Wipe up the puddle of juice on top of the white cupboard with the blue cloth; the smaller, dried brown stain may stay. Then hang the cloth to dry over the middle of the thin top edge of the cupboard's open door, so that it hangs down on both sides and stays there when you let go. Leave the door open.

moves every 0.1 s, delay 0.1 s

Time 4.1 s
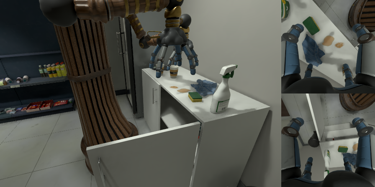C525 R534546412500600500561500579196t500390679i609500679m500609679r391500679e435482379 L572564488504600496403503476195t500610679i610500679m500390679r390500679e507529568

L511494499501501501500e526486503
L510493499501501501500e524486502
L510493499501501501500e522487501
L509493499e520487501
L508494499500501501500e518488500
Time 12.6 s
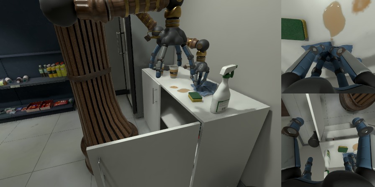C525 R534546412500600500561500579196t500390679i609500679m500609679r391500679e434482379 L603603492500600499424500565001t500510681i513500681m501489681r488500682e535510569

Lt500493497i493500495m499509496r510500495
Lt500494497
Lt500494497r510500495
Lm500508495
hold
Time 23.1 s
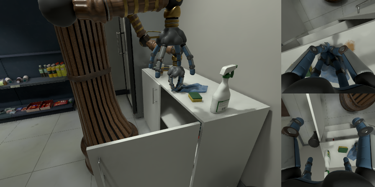C525 R533546411500600500561500579196t500390679i609500679m500609679r391500679e434482379 L561609494500600500435500576005t500512679i513500680m500488680r487500679e507527583

R471500477 L480495499
R463499471 L480490499499500499500
R459499467e459501486 L481485500498500498500
R457500466e458499486 L483481500498500498500
R458500466e458499489 L485480500498500498500
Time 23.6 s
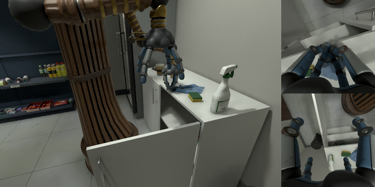C525 R515546396501600500561500579196t500390679i609500679m500609679r391500679e416485373 L551604493503600498435503576005t500512679i513500680m500488680r487500679e501528587

R459500466e459499492 L486480501
R458499466e459498493 L487479501498501499500
R458499467e459497495 L487479500498500498500
R458499467e461496497 L487477501498500498500
R458499467e462495498 L487472501497500497500
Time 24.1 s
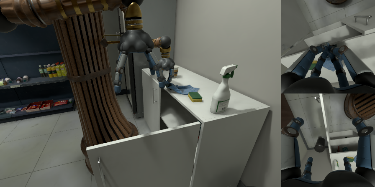C525 R493546377501600500561499579196t500390679i609500679m500609679r391500679e391484368 L544593493507600494435509575005t500512679i513500680m500488680r487500679e498528593

R459500466 L487468501497500497500e509493513
R459499466 L487465500497500497500e518488514
R459499467 L488464501497501497500e515489511
R459499467 L488465501496501497500e518487511
R458499467 L488465500496500497500e519488509
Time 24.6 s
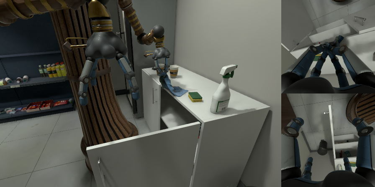C525 R470546358500600501561499579196t500390679i609500679m500609679r391500679e368482368 L537575492513598488436518575005t500513679i513500680m500488680r487500679e503523600

R458499467 L486466496496500497500m500540469
R459499467 L483469490496500497500
R459499467 L480475479497500499500
R459499467 L478481468498500501500
R459499466e476489505 L476489460498501502500
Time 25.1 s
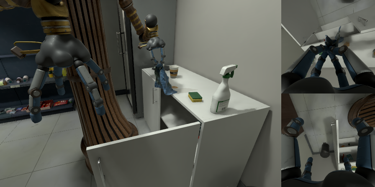C525 R448546339500600501561499579196t500390679i609500679m500609679r391500679e350478371 L528558485517597481437525573005t500513679i513500680m500488680r487500679e507522599

R459499467e478488504 L476495456498501502500
R463499471e482491504 L479498460498500502500
R469499477e488494503 L482498467498500502500
R478497484 L487498478
R487498492 L492498488498501500500
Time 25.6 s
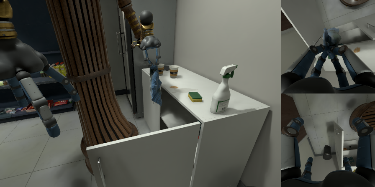C525 R429547322500600501561499579196t500390679i609500679m500609679r391500679e339473374 L517556463513597479436524573005t500513679i513500680m500488680r487500679e503530575

R495499498 L498499496
L500500500499500500500
hold
hold
hold
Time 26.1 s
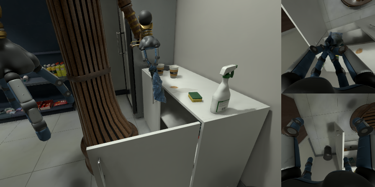C525 R427547320500600500561500579196t500390679i609500679m500609679r391500679e337473374 L516556461513597478437525573005t500513679i513500680m500488680r487500679e502531571

hold
R500498502
R500497503 L501500503
hold
hold
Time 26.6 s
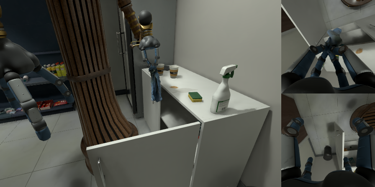C525 R427546320500600500561500579196t500390679i609500679m500609679r391500679e337473374 L516556461513597478437525573005t500513679i513500680m500488680r487500679e502531571

hold
hold
hold
hold
hold
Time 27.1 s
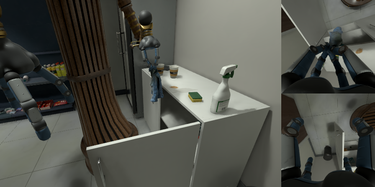C525 R427546320500600500561500579196t500390679i609500679m500609679r391500679e337473374 L516556461513597478437525573005t500513679i513500680m500488680r487500679e502531571

hold
hold
hold
hold
hold
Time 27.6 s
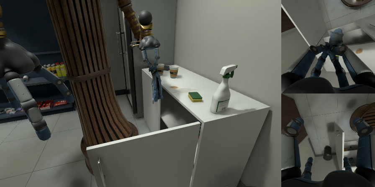C525 R427546320500600500561500579196t500390679i609500679m500609679r391500679e337473374 L516556461513597478437525573005t500513679i513500680m500488680r487500679e502531572

hold
hold
hold
hold
hold
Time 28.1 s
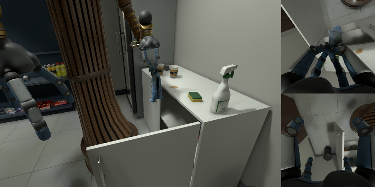C525 R427546320500600500561500579196t500390679i609500679m500609679r391500679e337473374 L516556461513597478437525573005t500513679i513500680m500488680r487500679e502531572

R500500502 L499501502
R500505502e502506499 L499505502e497507497
R500512502e502513499 L500512501e498515497
R500518501e502519499 L500519501e499520498
R500523501e502522500 L500524502e500520500
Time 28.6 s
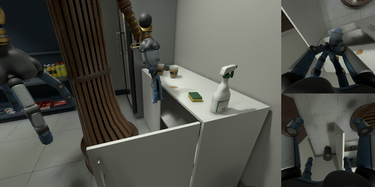C525 R427551320500600500561500579196t500390679i609500679m500609679r391500679e337476374 L516560461513597478437525573005t500513679i513500680m500488680r487500679e501534571

R500523502e502523500 L500524502e500520500
R500520502e502521499 L500521502e500520499
R499518501e501519499 L499519502e500520498
R499518501e501519499 L499519502e500520498
R500519501e502521499 L500520501e500520498
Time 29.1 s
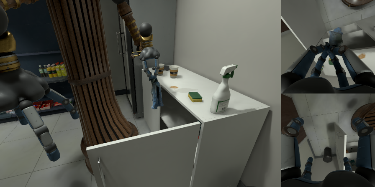C525 R426563320500600500561500579196t500390679i609500679m500609679r391500679e337487375 L516573461513597478437525573005t500513679i513500680m500488680r487500679e501545572

R500518502e502521499 L500519501e500520498
R500518502e502520499 L500519502e500520498
R500518501e502519499 L499519502e500520498
R500518501e502519499 L499519502e500520498
R500515502e501518498 L500516502e500520496
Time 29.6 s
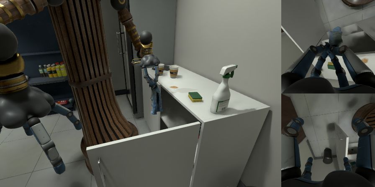C525 R427574320500600500561500579196t500390679i609500679m500609679r391500679e338498375 L516584461513597478437525573005t500513679i513500680m500488680r487500679e501556572

R500509502e501514498 L500509501e500518495
hold
hold
L500500502
hold
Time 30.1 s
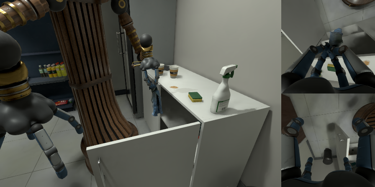C525 R427577320500600500561500579196t500390679i609500679m500609679r391500679e337504374 L516587461513597478437525573005t500513679i513500680m500488680r487500679e501563571

hold
hold
hold
L498500497499499501500
L495500491
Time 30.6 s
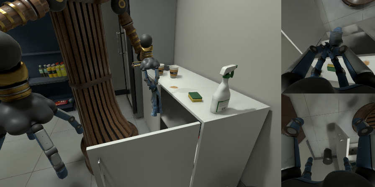C525 R427578320500600500561500579196t500390679i609500679m500609679r391500679e337504374 L516587460513597478436525573005t500513679i513500680m500488680r487500679e501563571

L491501481498497501500
L487501471496495502500
L485501466495494502500e478509469
L484501466495494502500e493503473
L483501465495494502500e520492478
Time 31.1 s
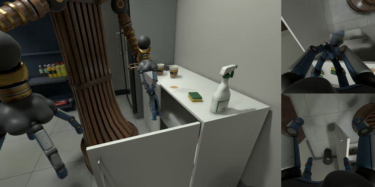C525 R427578320500600500561500579196t500390679i609500679m500609679r391500679e337504374 L510588446511596474430526566005t500513679i513500680m500488680r487500679e494566560

L484501461494494503500e538484477
L483501458494493503500e536482472
L481500456493493503500e521487468
R499499501 L480500454493493504500e507491466
L482501452493492504500e502492465
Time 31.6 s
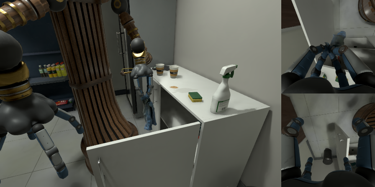C525 R427578320500600500561500579196t500390679i609500679m500609679r391500679e337504374 L501589423510594467420527554005t500513679i513500680m500488680r487500679e508559545

L486501452493493503500e504489465
L493501455495495502500i462500470e507486465
L500500457496497502500e510483464
L504500458e511480464
L508500458498500500500
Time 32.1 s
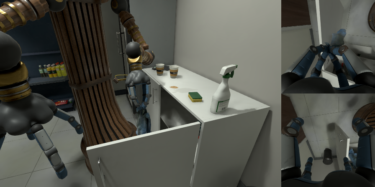C525 R427578320500600500561500579196t500390679i609500679m500609679r391500679e337504374 L497590397509592462414526544005t500513679i513500680m500488680r486500680e511552525

L510499459
L511500460499500500500
L511501462
L510502464
L510505466499501500500
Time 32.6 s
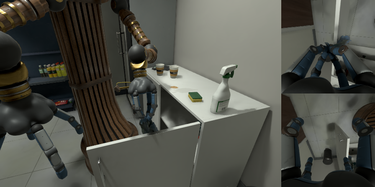C525 R427578320500600500561500579196t500390679i609500679m500609679r391500679e337504374 L502592375509592462414526544005t500513679i513500680m500488680r486500680e514540505

L509509468500501500500e496476468
L509514470e493477469
L509519473
L508524477
L507526481
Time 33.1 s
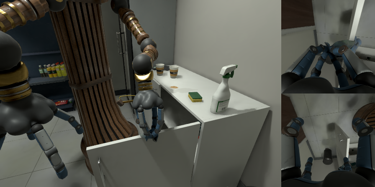C525 R427578320500600500561500579196t500390679i609500679m500609679r391500679e337504374 L507600358508593463414525545005t500513679i513500680m500488680r486500680e511529489

L505529487
L504529492500499499500
L502529496
L501526499
L501519502499500500500
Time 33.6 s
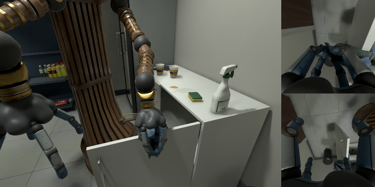C525 R427578320500600500561500579196t500390679i609500679m500609679r391500679e337504375 L508617351509593464414525545005t500513679i513500680m500488680r486500680e501524479

L501510502
L501504503
hold
hold
hold
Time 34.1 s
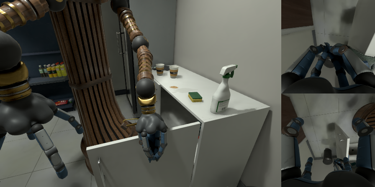C525 R427578320500600500561500579196t500390679i609500679m500609679r391500679e337504374 L509622351509593464414525545005t500513679i513500680m500488680r486500680e498524477

hold
hold
L500498502
hold
hold
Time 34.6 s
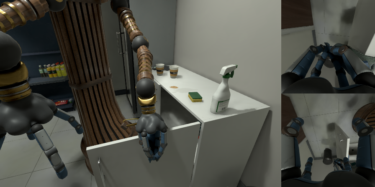C525 R427578320500600500561500579196t500390679i609500679m500609679r391500679e337504374 L509622351509593464414525545005t500513679i513500680m500488680r486500680e498524477

L500498502
Lt500474482i464500472m500537471r538500472
Lt500492491i484500485m500517485r517500485
Lt500520499i518500498m500483497r484500497
Lt500536501i533500500m500465500r467500500
